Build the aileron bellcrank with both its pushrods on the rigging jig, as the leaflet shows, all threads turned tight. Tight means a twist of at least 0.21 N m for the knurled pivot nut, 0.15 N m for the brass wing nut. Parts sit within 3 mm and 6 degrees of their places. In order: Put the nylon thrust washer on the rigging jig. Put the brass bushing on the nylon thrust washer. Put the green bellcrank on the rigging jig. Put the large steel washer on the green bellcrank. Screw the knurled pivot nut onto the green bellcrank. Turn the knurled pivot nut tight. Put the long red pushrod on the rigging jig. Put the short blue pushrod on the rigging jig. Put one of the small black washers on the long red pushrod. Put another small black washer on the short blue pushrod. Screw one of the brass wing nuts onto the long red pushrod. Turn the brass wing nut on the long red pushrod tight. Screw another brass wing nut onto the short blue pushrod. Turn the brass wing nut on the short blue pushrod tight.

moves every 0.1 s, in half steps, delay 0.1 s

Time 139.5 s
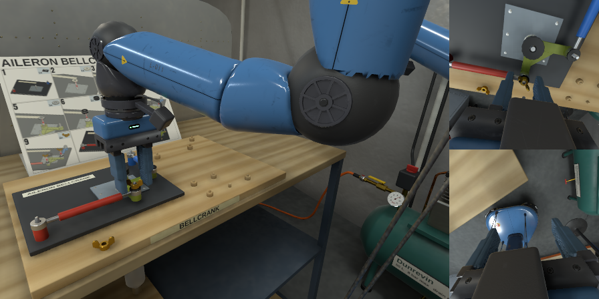C521 R596542429500600500594500535094e627506359 L459557361500600500572500569037e525506316

hold
hold
hold
hold
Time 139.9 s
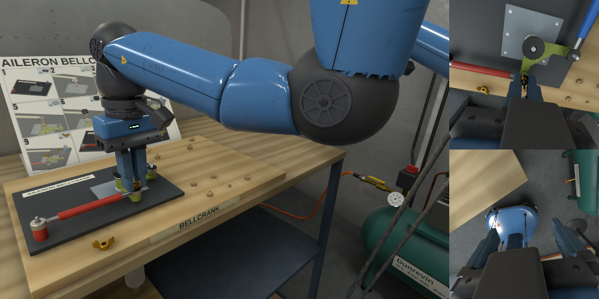C521 R596542429500600500594500535094e627506359 L459557361500600500573500569013e525506316

L500500500502506499500
L500500500502542499500
L500498500500582500500
L500498500500598500500
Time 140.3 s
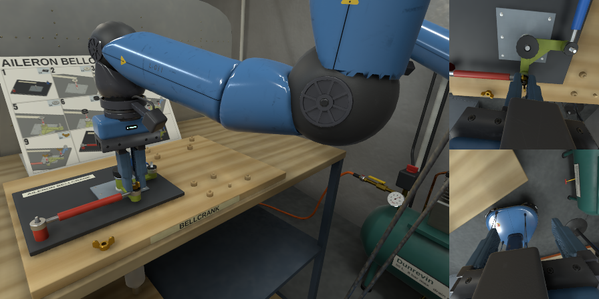C521 R596542429500600500594500535094e627506359 L459557360500600500586500551013e525506316

L500498500500600500500
L500500500500602500500
L501500502500602500500
L501500502500600500500
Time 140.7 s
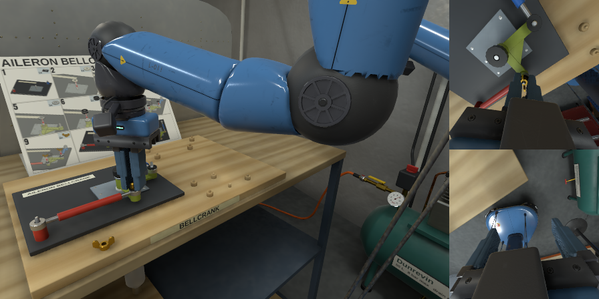C521 R596542429500600500594500535094e627506359 L459557360500600500597500476013e525506316

L500500500500602500500
L500500500500602500500
L500500500502600499500
L500500500502600499500
